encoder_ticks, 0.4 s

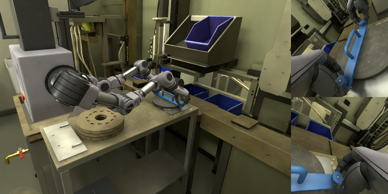R joints 51 -20 53 -39 -70 46, 735 -132 56, 13 1 -99, 85 -51 11, 22, tips 12 27 124, 22 66 125, 5 63 125, -11 40 59, -27 37 55. L joints 55 -8 58 16 -76 -38, 736 125 57, 14 1 -99, -74 67 -9, 23, tips 17 -28 124, 22 -66 125, 5 -66 125, -11 -40 59, -27 -38 54. Torso joints 419. Base. Camera -131 -846 578, 57 72 -41, 79 -61 2
2624,1826,2649,1599,1251,2568,22,12,27,124,22,66,125,5,63,125,-11,40,59,-27,37,55,2668,1953,2714,2226,1188,1619,23,17,-28,124,22,-66,125,5,-66,125,-11,-40,59,-27,-38,54,419,0,0,2048

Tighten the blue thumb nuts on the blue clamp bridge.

2613,1829,2673,1626,1268,2499,24,14,26,124,22,68,125,5,64,125,-11,40,60,-27,37,55,2651,1944,2736,2192,1205,1680,25,17,-27,124,22,-67,125,5,-67,125,-11,-40,61,-27,-38,55,419,0,0,2048
